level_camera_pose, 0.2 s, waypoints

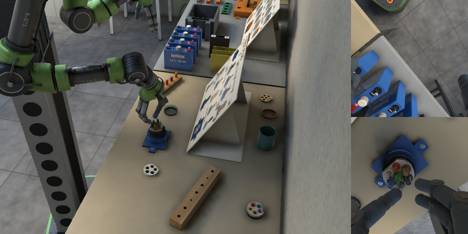R -88 844 1029, -7 100 -1, -76 -6 -65, 17, tips 0 -19 146, 12 15 146, -12 14 147. L -138 760 1595, 0 100 0, -56 0 83, 126, tips 0 75 145, 12 -74 147, -12 -74 147. Base. Camera 1802, 0 64 77, 100 0 0
R478711507493600499424494435017t500500500i500500500m500500500 L465690649500600500444500583126t500500500i500500500m500500500 B500500500

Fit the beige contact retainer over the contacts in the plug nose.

R478710507493600499424494435014t500503500m500501500
